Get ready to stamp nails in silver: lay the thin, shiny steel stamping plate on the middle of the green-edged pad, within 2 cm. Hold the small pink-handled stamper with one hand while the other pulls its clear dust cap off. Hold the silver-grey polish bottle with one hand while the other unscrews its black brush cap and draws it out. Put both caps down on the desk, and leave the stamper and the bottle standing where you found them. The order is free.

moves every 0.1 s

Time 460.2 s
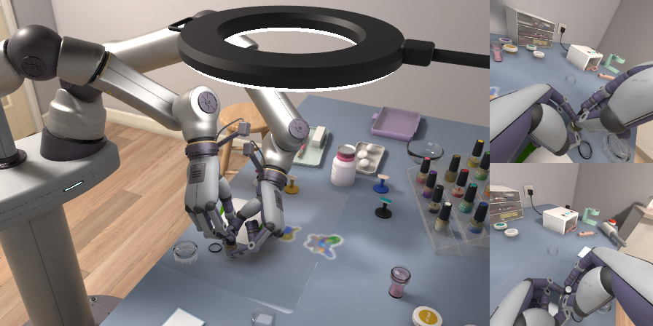C532 R495643411537593495474505404013t517532637i524564638m505560639r489531588 L498653413428562469450485585000t516467636i524432637m506469579r489472571

R501499497500469500500t502523493i499488496m500492494r500498495 L501500497499512501500
R501499497500462500500t503532487i499484493m500487491 L500500497499514501500
R500499497500458500500r500499495 L500500497500516500500
R501499498500457500500t502530488i499483493r500499495 L500500497500516500500
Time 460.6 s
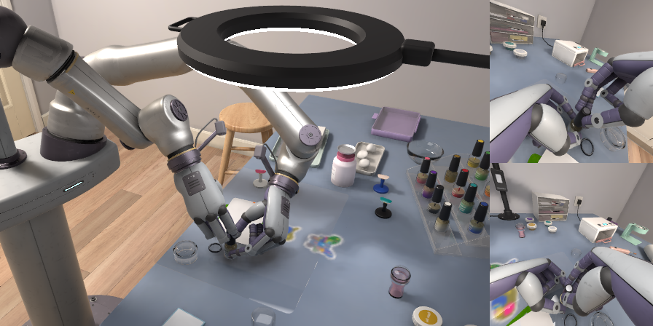C532 R495643411533593515531505405009t517536636i523563638m506561637r489529582 L498653413423562485470485594000t517467636i524432637m506469579r489472571

R501500498501457500500r500499495 L500501497500516500500
R501499498501458500500t502529488r500499495 L501500497500516500500
R501499498500463500500m500486492r500499495 L500500497500513500500
R501499498500471500500r500499495 L500500498500510500500
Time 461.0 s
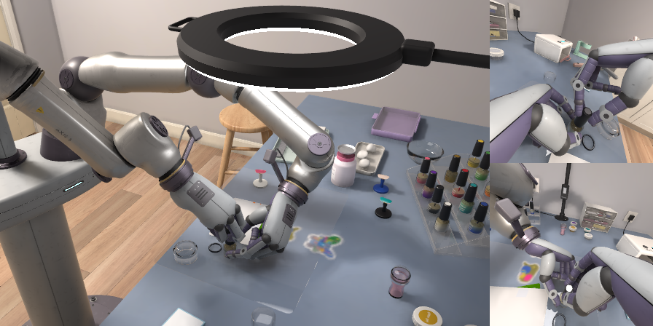C532 R495643411518593531578505438009t517536636i523563638m506561637r489527575 L498653413421562502491485598001t517467636i524432637m505469579r489472571

R500500498501482500500r500500495 L501500499500506500500
hold
L501500500
Lt503472489i498526489
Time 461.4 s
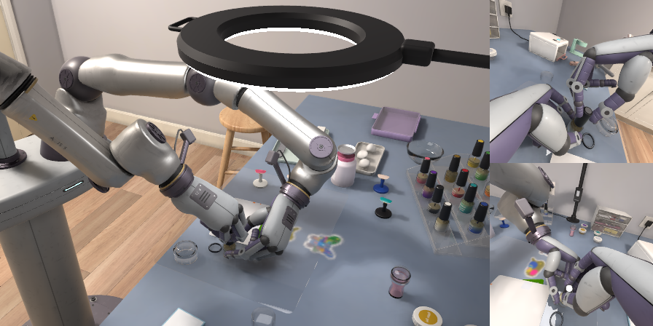C532 R495643411515593533584505446009t517536636i523563638m506561637r489528572 L498653413421561505495484599001t517467636i524432637m506469579r489472571

Rt502523492i499486495m500488494r500500499
R501499500500502500500t501509497i500495498m500495498
R501499500500503500500t500499500i500501500m500501500r500500501
R500500500500507500500t500499500i500501500m500501500r500500501 L502500500500497500500
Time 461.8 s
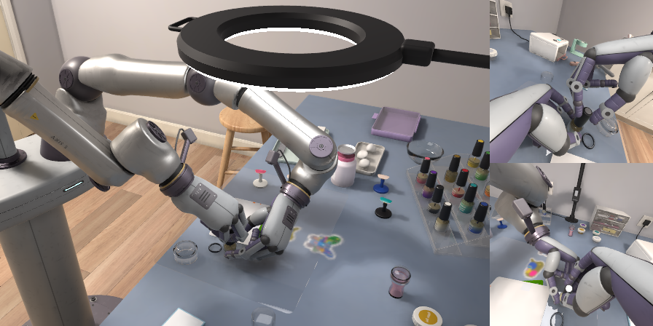C532 R495643411516593533582505443012t517534637i524564638m505562638r489528571 L498653412421562505494484599000t516467636i524432637m506469579r489472571

R500500500500512500500t500499500i500502500m500502500 L501500500500495500500
R499500501501522500500t500498500i500502500m500502500 L500500501499491500500
R499500501501531500500t500495500i501506500m500506500r500500502 L500500502499488500500
R499500502500535500500i501506500m500508500r500501509 L500500503500487500500
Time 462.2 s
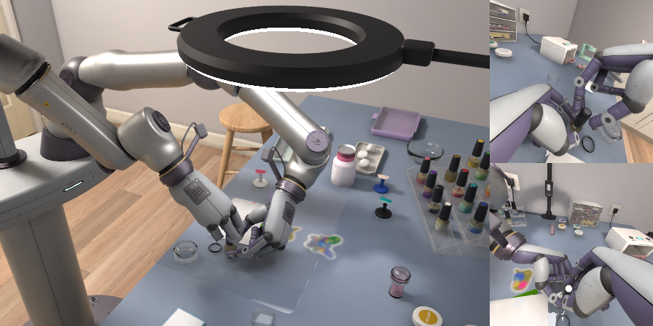C532 R495643411528593526557506418021t517531637i524569638m505568638r489528573 L499653413421561493480485597000t515466636i524431637m506469579r489472571

R498501502500536501500t500499500m500506500r500502510 L500501502500487500500
R499500502499537501500r500502510 L500500502500486499500
R499501502499537501500r500502508 L499500503500486499500
R499501503500536501500 L499500503500487500500
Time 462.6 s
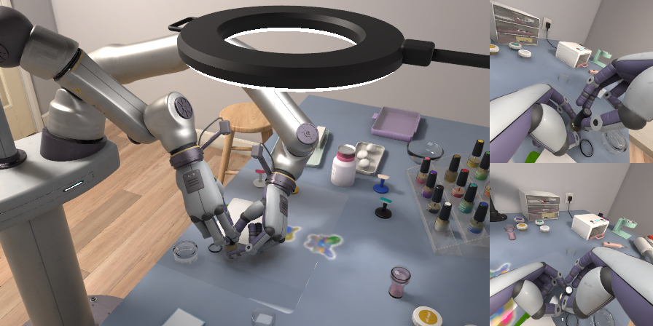C532 R495643410537593508505506400024t517531637i524572638m505572638r489530586 L498653413425562477460485590000t515466636i524431637m506469579r489472571

R500501504500536501500t500502500i500497500m500498500r500501504 L499501502500487500500t507473490i498527488
R500501504500530501500t500505500i499494500m500495500 L499501501500489500500
R500501504500523500500m500495500r500500501 L499500502500492500500
R500501502499514500500t500504500i499494500m500495500 L500500501500495500500
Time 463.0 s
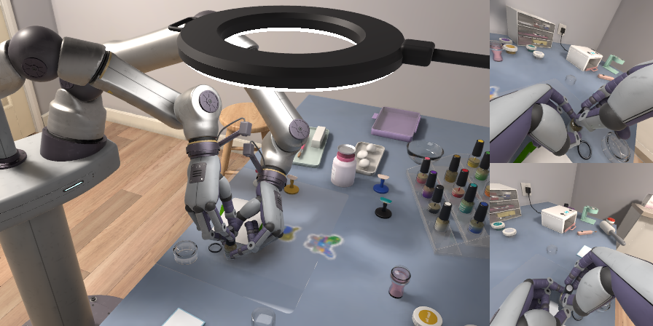C532 R495643411536593493465507406015t517535637i524566638m505567638r489531588 L498653413429561466447485583000t516466636i524431637m505469579r489472571

Rt500504500i499494500m500495500
Rt500499500i500499500m500495500
Ri500500499m500495500
Rt501511497i499492497m500496498r500500498
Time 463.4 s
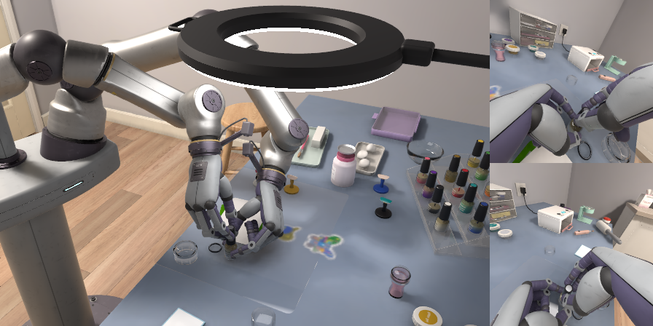C532 R495643411536593491463506407013t517534637i524565638m505563638r489530588 L498653413429561465446485583000t516467636i524431637m505469579r489472571

R500500500500499500500t502522493i499487496m500493496r500498495
R500500499500490500500t502524492i499486496m500492495 L500500499500504500500t505477492i498523490m500500499
R501499497500479500500i499486495r500499495 L500500498500508500500
R501499496500469500500i499485495m500492496r500499495 L500500497500512500500
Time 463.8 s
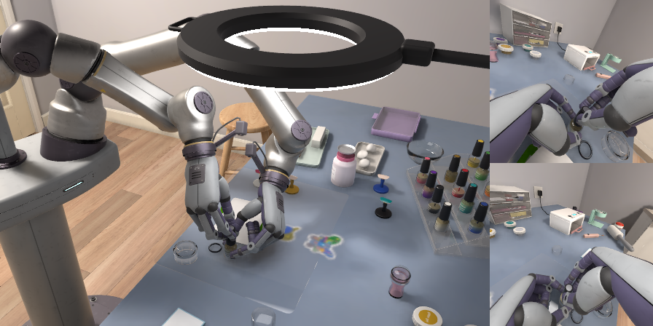C532 R495643411537593499484505401009t517537637i524564639m505562637r489529582 L498653413427561471453485587000t517467636i524431637m506469578r489472571

R501499497500461500500t502523491i499485494m500491495r500499495 L501500497500515500500
R500499497500458499500t503526490i499483494m500490495r500499495 L500500497500516500500
R500499497500457499500t503529488i498482493m500489494r500499495 L500500497500516500500
R501499497500456500500t503530487i498481492m500488493r500499495 L500500497500516500500
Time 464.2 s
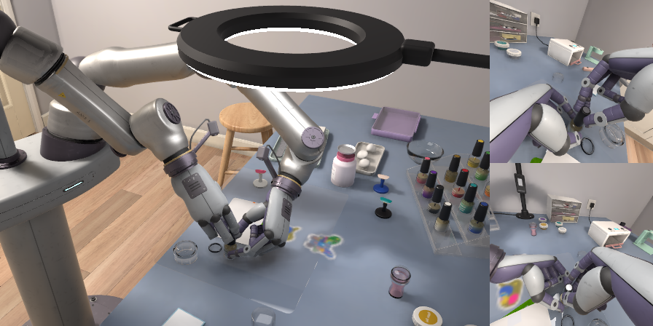C532 R495643411530593521546505411009t517538636i524564639m506562637r489527576 L498653413422562490476485596001t517467636i524431637m506469578r489472571

R502500498501457500500r500500495 L500501497500516500500t505475491i498524490
R502500498501464500500 L500500498500513500500t505473490i498526489
R501499497500472499500t502524491i499484494m500490495 L500500498500510500500t505472489i498527488
R501499499501484499500t501509497i499494498m500496498r500500501
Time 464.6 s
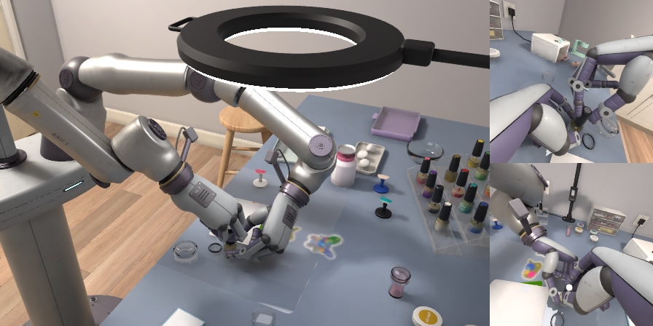C532 R495643411516593532582505444009t517538636i524564639m505562637r489528572 L498653412422562504493485599000t517467636i524432637m505469578r489472571

R501500499501496500500t500499500i500501500m500501500r500500502
R501499500500506500500t500499500i500501500 L501500500500498500500
R500499500500512500500t500499500i500501500m500502500 L500500500500496500500
R499500501501522500500t500498500i500502500m500502500 L500500502500492500500
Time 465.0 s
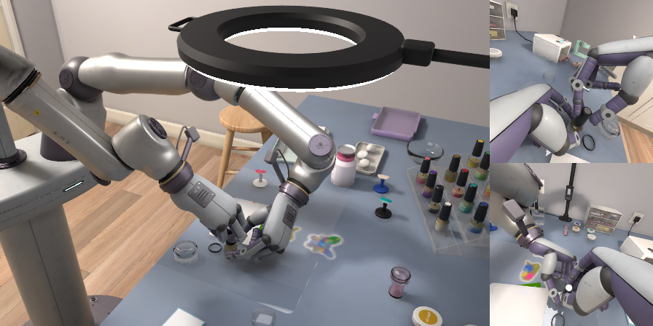C532 R495642410520593531575506435014t517535637i524567639m506564637r489528574 L498653412421562501489485598000t516467636i524431637m506469578r489472571

R499500502501531500500t500496500i501505500m500505500r500500502 L500500502500488500500
R499500503500536500500t500494500i501507499m500507500r500501508 L500500503500486500500
R498501502500536500500t500497500i500504499r500502510 L500500503500486500500
R499501502499537501500r500502510 L500500503500486500500
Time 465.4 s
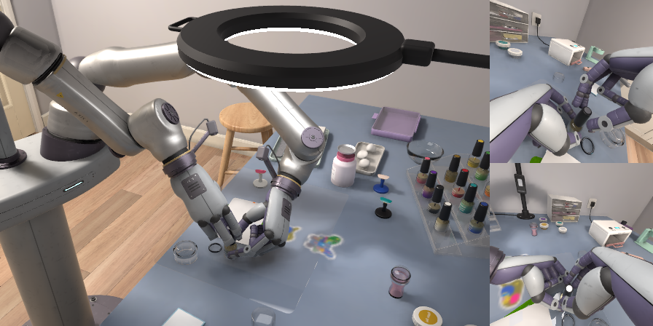C532 R495642411534593517532506405025t516530637i524573638m506571637r489529582 L498653413423561485469485594000t516467636i524431637m505469578r489472571

R499501502499537501500t500501500 L499500502500487499500
R499501504500536501500i500499500r500501504 L499500502500487499500
R499501504500536501500t500502500i500497500m500499500 L499500502500487500500
R500501504500530501500t500505500i499494500m500496500r500501502 L500500502500489500500
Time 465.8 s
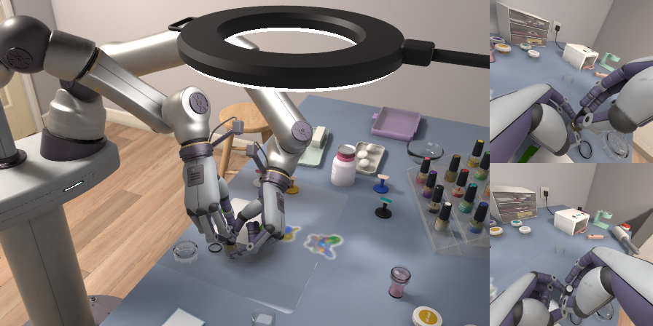C532 R495642411537593498480506402022t516532637i524571638m506571637r489530588 L498653413427562470451485586000t516467636i524431637m505469578r489472571

R500501503500523501500i499494500 L500500501500492500500
R500501502500514500500t500504500i499494499m500496500 L500500501500495500500
R500500501t500504500i499494499m500496500
Rt500499500i500499500m500496500
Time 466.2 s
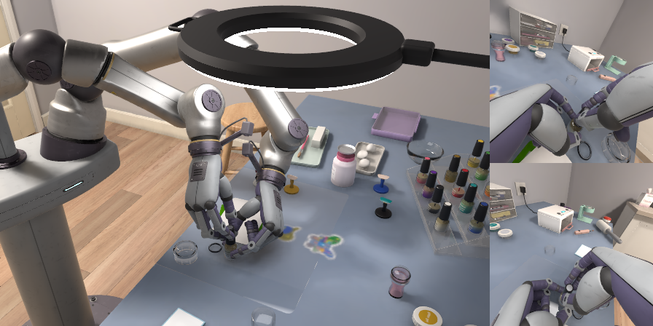C532 R495642411536593492463507407013t516536637i524565638m505565637r489531588 L498653413429562465446485583000t516467636i524431637m505469578r489472571

Rm500496500
Rm500496501
R500500500499499500500t500506499i500497499m500499500r500500499 L500500500500501500500
R500500499499490500500t501518495i499491497m500495497r500499496 L500500499500504500500
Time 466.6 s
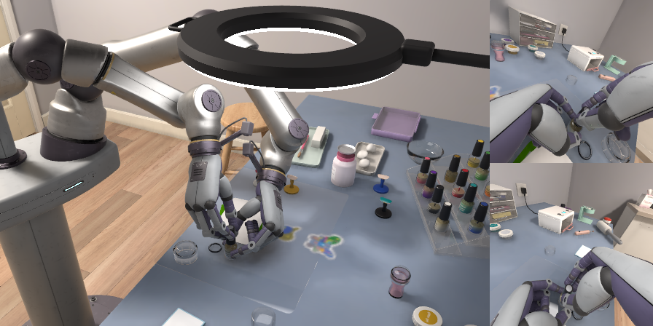C532 R495642411536593492466505406012t517536637i524565638m505563638r489531588 L498653413429562466447485584000t516467636i524431637m505469578r489472571

R500500498500479500500t503526491i499487495m500490494r500498495 L500500498500508500500
R500499496500469500500t502521493i499488496r500499495 L501500497500512500500
R501499496500461500500t502522492i499487495r500499495 L501500497500515500500
R501499497500458500500t502524491i499486495m500489494r500499495 L500500497500515500500
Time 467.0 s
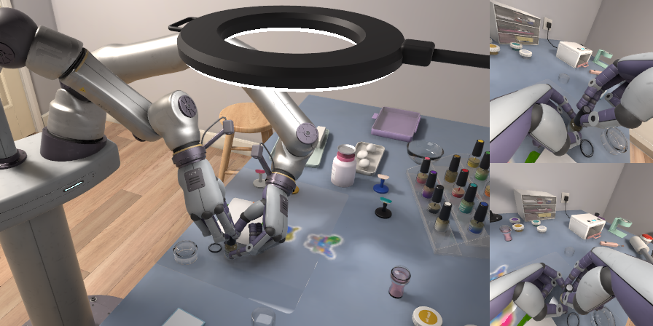C532 R495642411535593510515505401009t517537636i524564638m505563637r489529581 L499653413424562481464485592000t517467636i524431637m506469578r489472571

R501499497500457500500t503528489i499485494m500488493r500499495 L500500497500515500500
R501500498500457499500t503529488i499484494m500487493r500499495 L500500497500516500500
R501500498501458499500r500499495 L500501497500516500500
R501500497501463500500r500499495 L500500497500514500500
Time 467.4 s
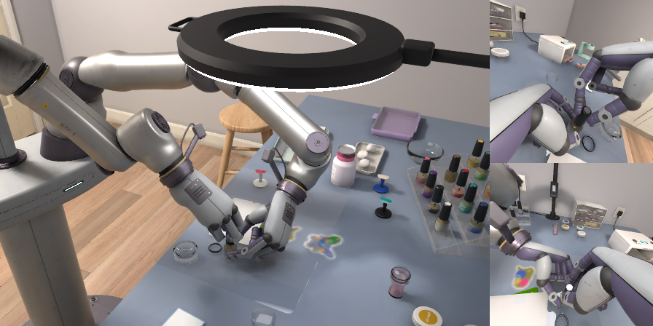C532 R495643411522593529571505429009t517538636i524564638m506563637r489528575 L498653412422562499487484598000t517467636i524431637m505469578r489472571

R501499498500471500500r500500495 L500500498500510500500
R501499499500483499500 L500500499500506500500
R501499499501494499500
Rt502526489m500488493r500500499 L500500500
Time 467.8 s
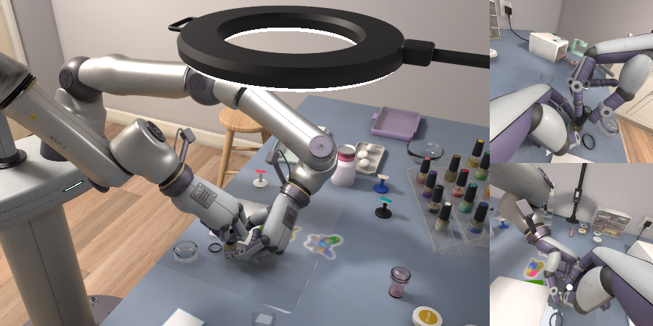C532 R495642411516593533584505446009t517538636i524564638m505563637r489528571 L498653412422562505494484599000t517467636i524431637m505469578r489472571

Rt501519493i499488495m500491495
R500500499t501515495i499490497m500493497
R500500499500501500500t500506498i500496499m500497499
R500500500500503500500t501500500i500501500m500501500 L500500500500499500500
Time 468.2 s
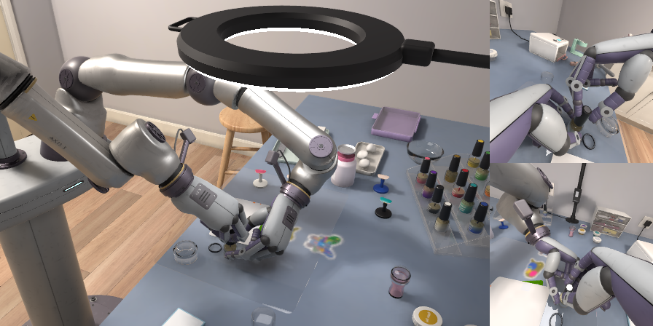C532 R495642411516593533583505445011t517537637i524565638m506564638r489528570 L498653412422562505494484599000t517467636i524431637m505469578r489472571

R500500500500507500500t500499500i500501500 L500500500500497500500
R500500501500512500500t500499500i500502500m500502500 L500500501500495500500
R499500502500522501500t500499500i500502500m500502500 L500500502500492500500
R499500502500531501500t500496500i501505500m500505500r500500502 L500500502500489500500
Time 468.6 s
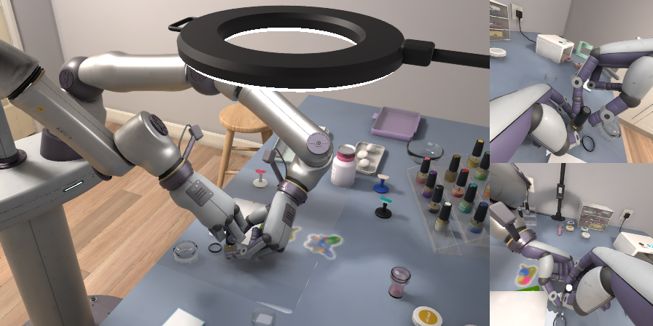C532 R495642411524593528567506426016t516535637i524568638m506566638r489528570 L498653412421562497485484598000t516466636i524431637m505469578r489472571

R498500503500535500500t500495500m500505500r500501510 L500500503500487500500
R498501502500536500500m500504500r500501512 L500500503500486500500
R499500502499536501500t500499500m500502500r500502510 L500500502500486500500
R499501503499537501500r500502508 L500500502500487500500
